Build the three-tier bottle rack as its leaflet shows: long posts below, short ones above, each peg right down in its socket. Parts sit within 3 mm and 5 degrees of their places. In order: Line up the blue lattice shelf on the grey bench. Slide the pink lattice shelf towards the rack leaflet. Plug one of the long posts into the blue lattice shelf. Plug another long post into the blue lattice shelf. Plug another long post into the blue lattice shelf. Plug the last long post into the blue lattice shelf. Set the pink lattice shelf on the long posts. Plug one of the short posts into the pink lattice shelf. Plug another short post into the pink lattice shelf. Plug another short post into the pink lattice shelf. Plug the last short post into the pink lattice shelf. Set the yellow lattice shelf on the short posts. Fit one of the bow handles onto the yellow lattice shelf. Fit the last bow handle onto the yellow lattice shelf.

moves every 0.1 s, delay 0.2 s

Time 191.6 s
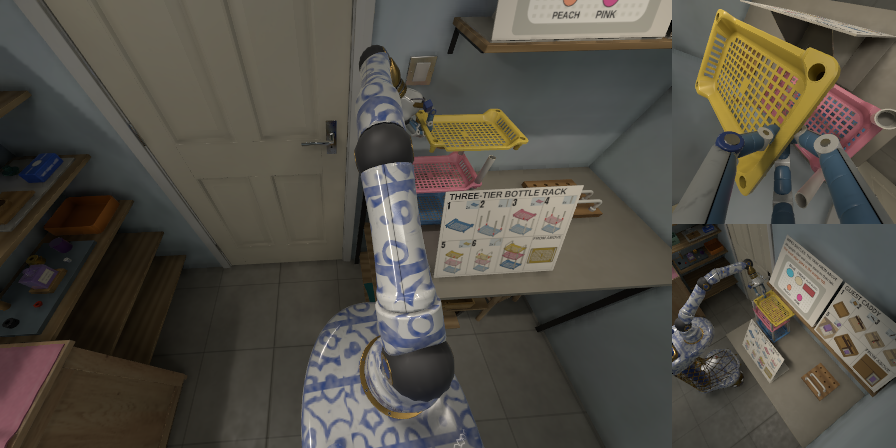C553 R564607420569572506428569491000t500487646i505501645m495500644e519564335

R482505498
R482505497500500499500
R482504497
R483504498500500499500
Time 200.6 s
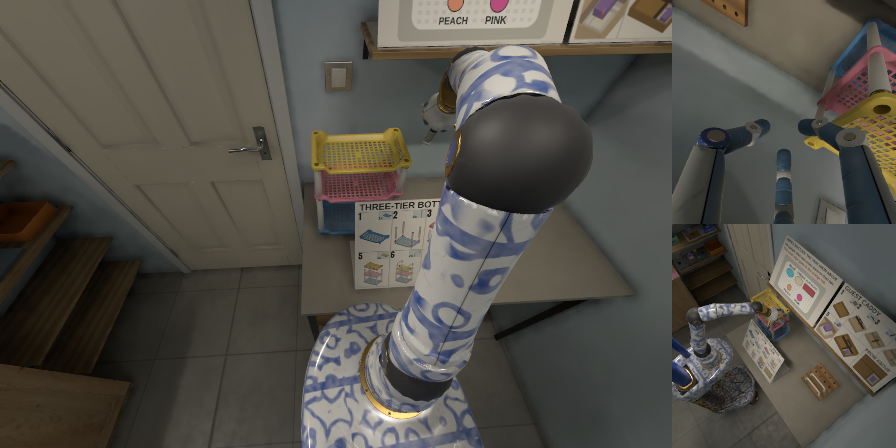C553 R566597408514579559401514505037t500473647i523514646m477513647e532533292

R498499500 B500448501
B500452500
B500454500
B500459501
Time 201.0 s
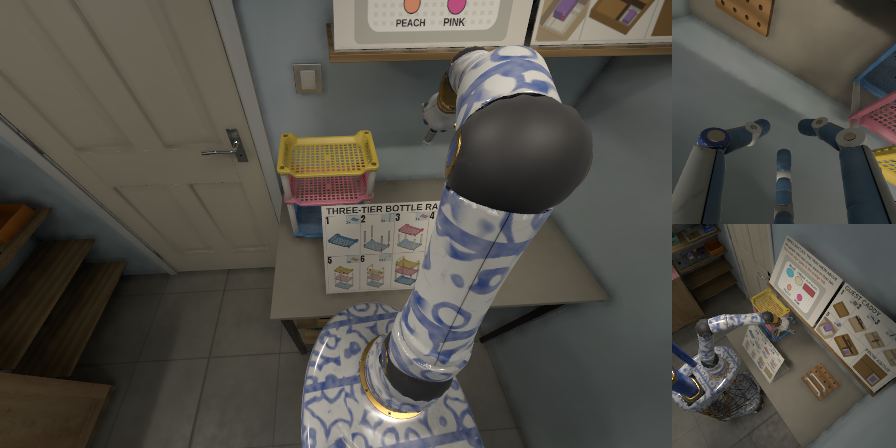C553 R566597408514579559401514505037t500473647i523514646m477513647e532533292

B500463501
B500468500
B500473500
B500478500
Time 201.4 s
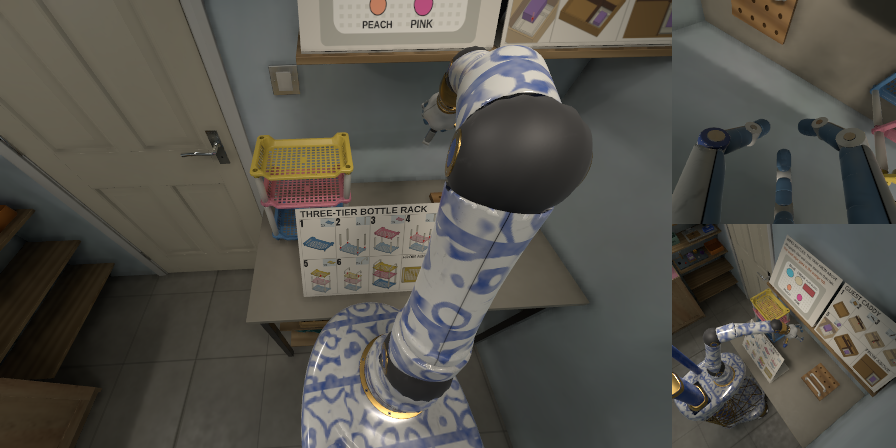C553 R566597408514579559401514505037t500473647i523514646m477513647e533533292

B500484500
B500490500
hold
hold
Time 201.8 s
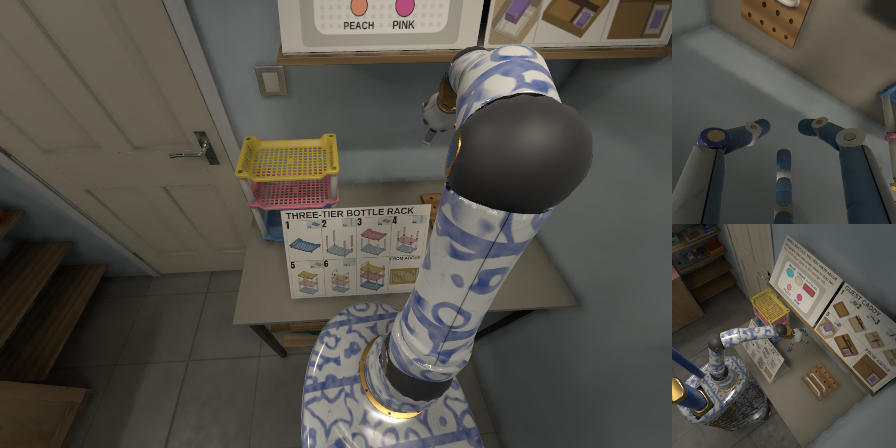C553 R566597408514579559401514505037t500473647i523514646m477513647e534533292

hold
hold
hold
hold
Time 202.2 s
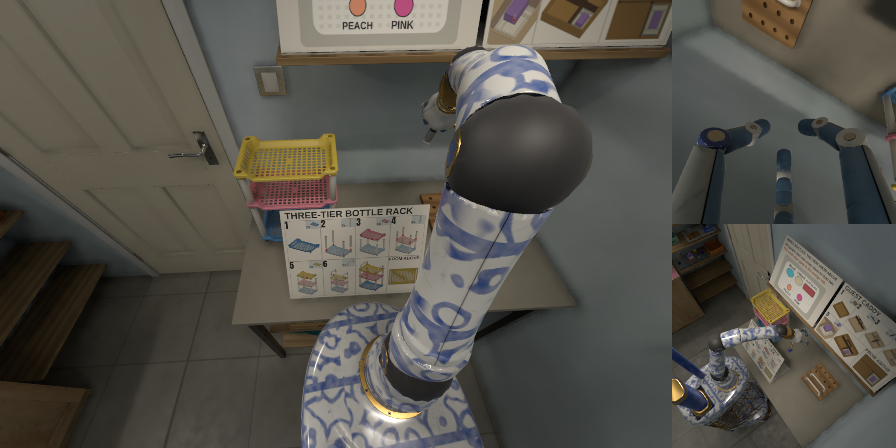C553 R566597408514579559401514505037t500473647i523514646m477513647e535533293

R508507496500502500500
R517516491500504500500
R525524487500506500500
R532531484500507500500
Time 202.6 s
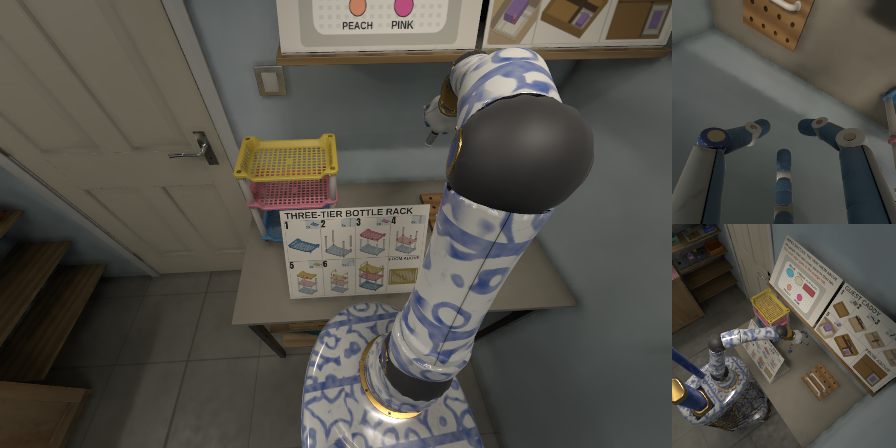C553 R568599407515579559401514507037t500473647i523514646m477513647e535533293

R534535483500508500500
R534537483500509500500
R533538483500508500500
R532538484500507500500
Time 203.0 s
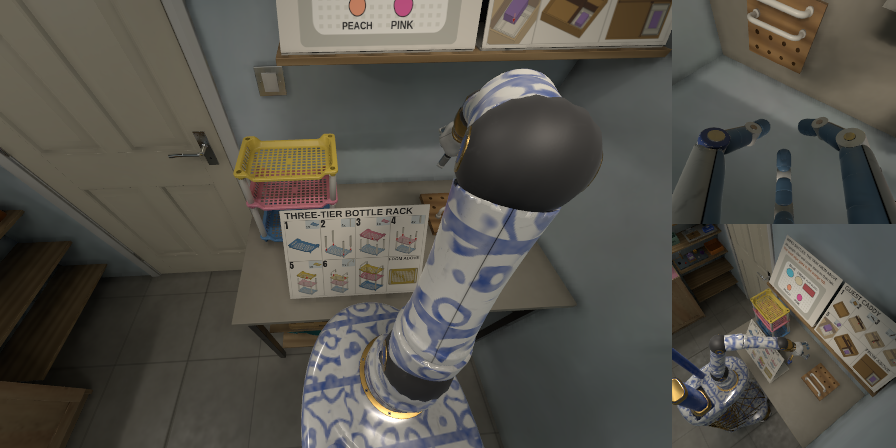C553 R582613400522579557403514518037t500473647i523514646m477513647e537533293

R532540484500508501500
R530540484501507502500
R530540485501506504500
R531541485502504507500
